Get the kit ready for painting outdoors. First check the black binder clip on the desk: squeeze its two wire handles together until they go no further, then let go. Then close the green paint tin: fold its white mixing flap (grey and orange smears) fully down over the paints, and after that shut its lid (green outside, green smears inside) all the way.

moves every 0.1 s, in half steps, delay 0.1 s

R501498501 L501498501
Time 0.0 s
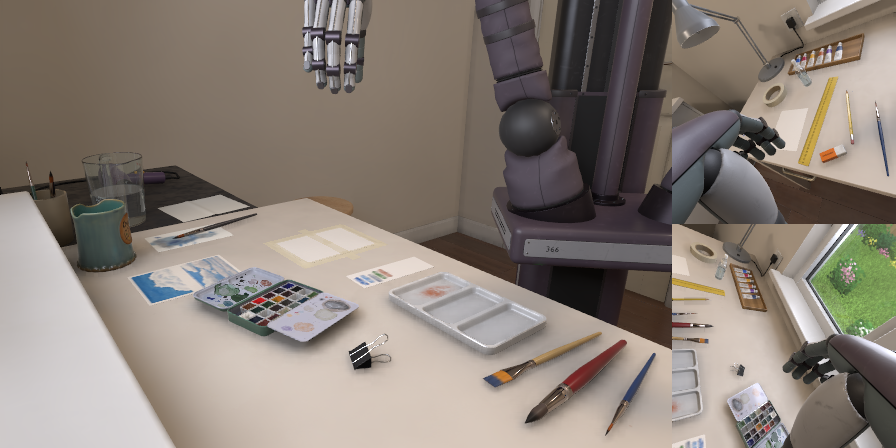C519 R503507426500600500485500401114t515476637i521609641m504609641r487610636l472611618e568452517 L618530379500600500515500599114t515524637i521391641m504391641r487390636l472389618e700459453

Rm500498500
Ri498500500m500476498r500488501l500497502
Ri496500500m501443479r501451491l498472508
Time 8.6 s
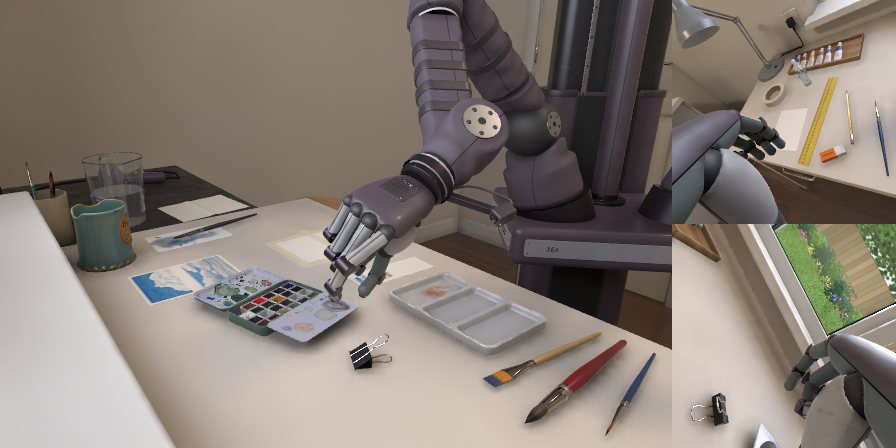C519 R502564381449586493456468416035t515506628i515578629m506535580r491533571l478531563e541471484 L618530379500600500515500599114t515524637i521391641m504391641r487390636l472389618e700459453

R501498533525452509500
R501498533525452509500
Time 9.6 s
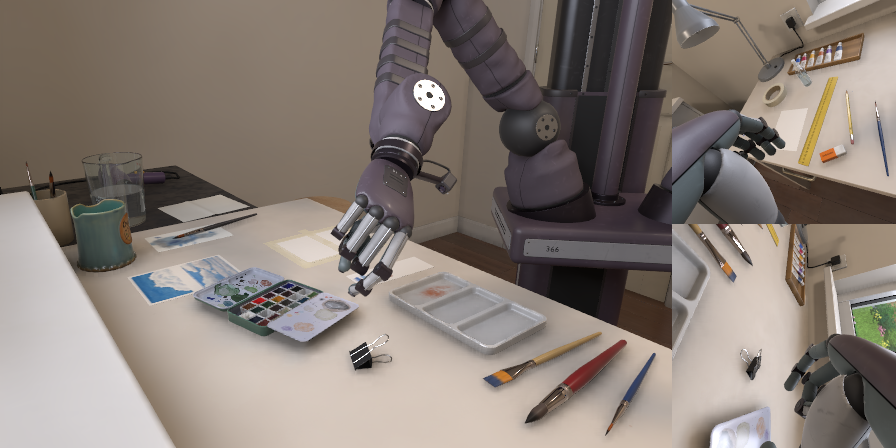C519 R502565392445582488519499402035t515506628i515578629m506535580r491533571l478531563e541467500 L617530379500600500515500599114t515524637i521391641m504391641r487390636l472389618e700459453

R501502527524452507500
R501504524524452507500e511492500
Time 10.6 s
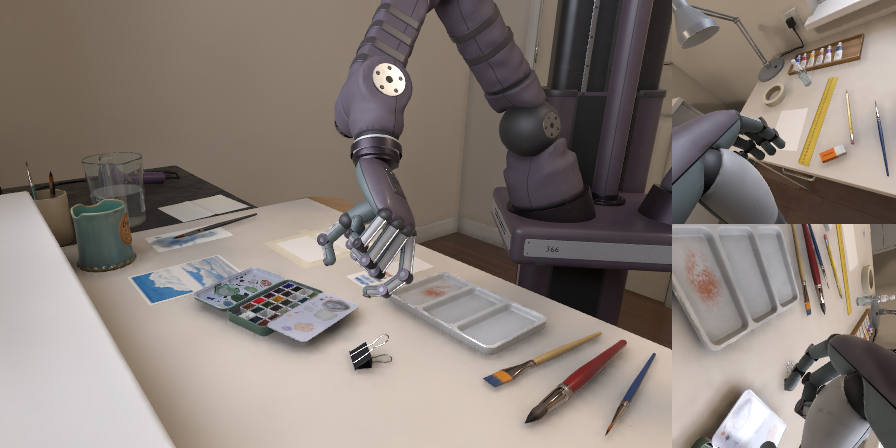C519 R502567398445581480569530434035t515506628i515578629m506535580r491533571l478531563e544465497 L617530379500600500515500599114t515524637i521391641m504391641r487390636l472389618e700459453

hold
hold
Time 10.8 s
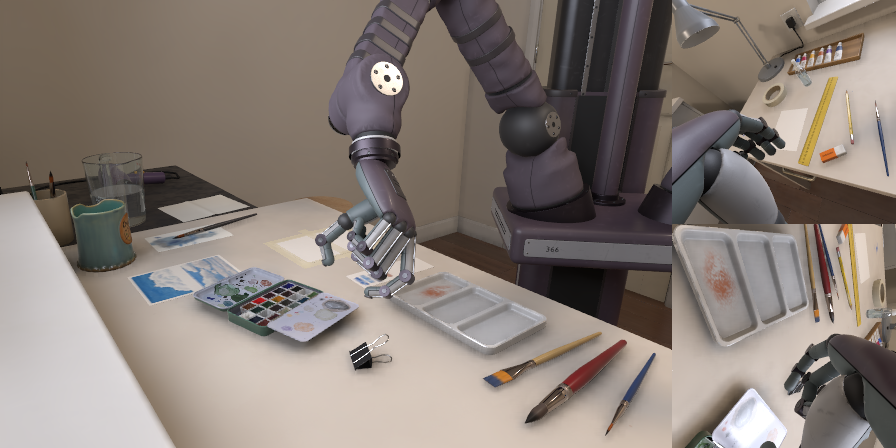C519 R502567398446581479573534441035t515506628i515578629m506535580r491533571l478531563e545465495 L617530379500600500515500599114t515524637i521391641m504391641r487390636l472389618e700459453

hold
hold
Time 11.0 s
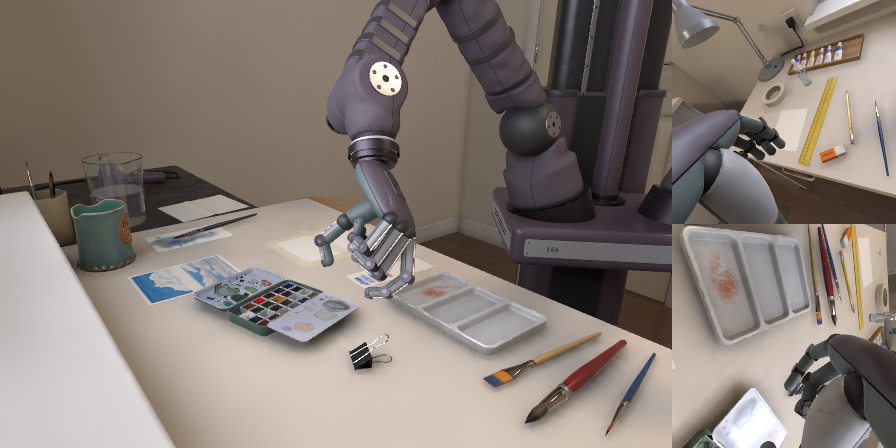C519 R502567398446581478574534442035t515506628i515578629m506535580r491533571l478531563e545465494 L617530379500600500515500599114t515524637i521391641m504391641r487390636l472389618e700459453

hold
R494524508e496506487
R489550514501500499500e490512479
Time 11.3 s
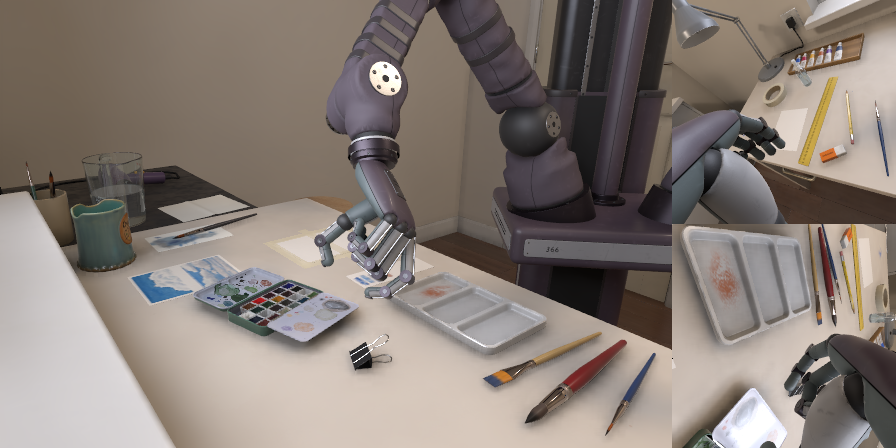C519 R502567398446581478574534442035t515506628i515578629m506535580r491533571l478531563e545466494 L617530379500600500515500599114t515524637i521391641m504391641r487390636l472389618e700459453

R486562517e488516476
R487554513e489514477
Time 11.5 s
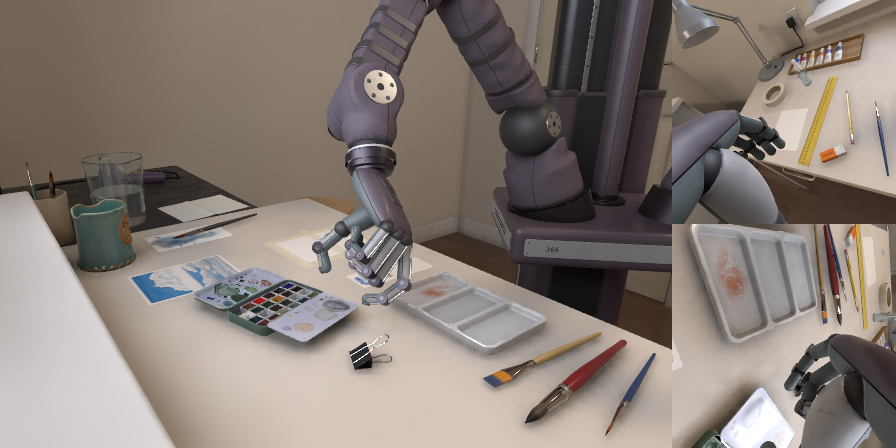C519 R500571399446582479574534442035t515506628i515578629m506535580r491533571l478531563e545466493 L618530379500600500515500599114t515524637i521391641m504391641r487390636l472389618e700459453

R487534513e494508486
R487516513e497504491
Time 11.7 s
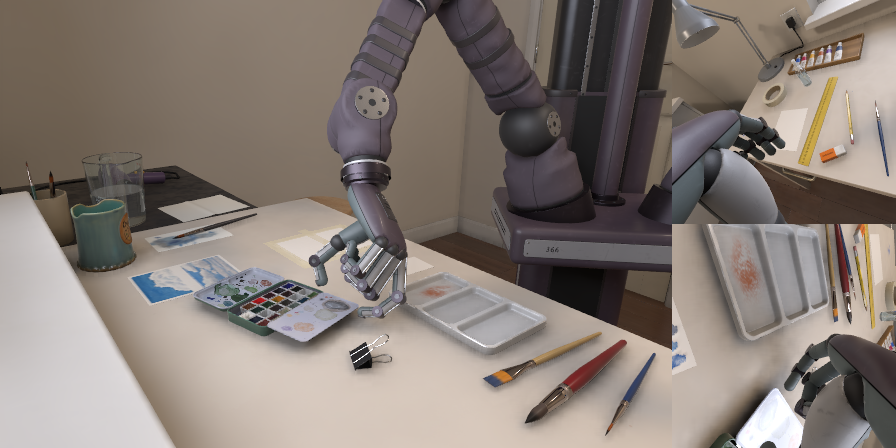C519 R499576400446582479574534442035t515506628i515578629m506535580r491533571l478531563e544467491 L617530379500600500515500599114t515524637i521391641m504391641r487390636l472389618e700459453

R487504515
R487494513
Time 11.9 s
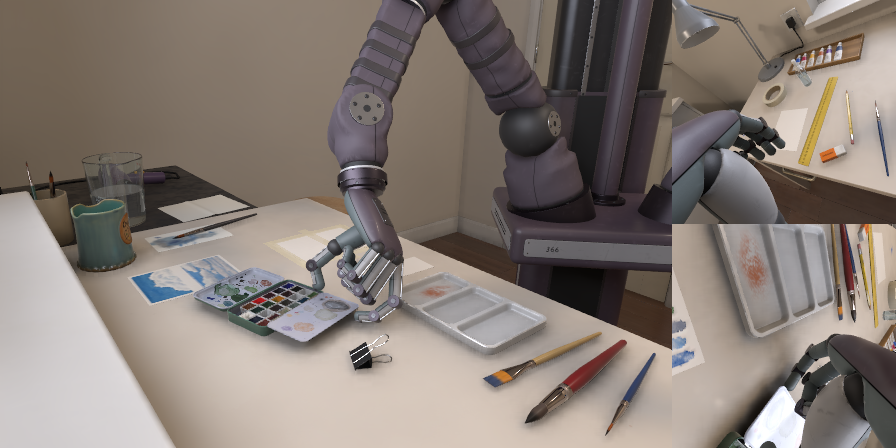C519 R498577401446582479574534442035t515506628i515578629m506535580r491533571l478531563e543468491 L617530379500600500515500599114t515524637i521391641m504391641r487390636l472389618e700459453

R490480513
R490466510
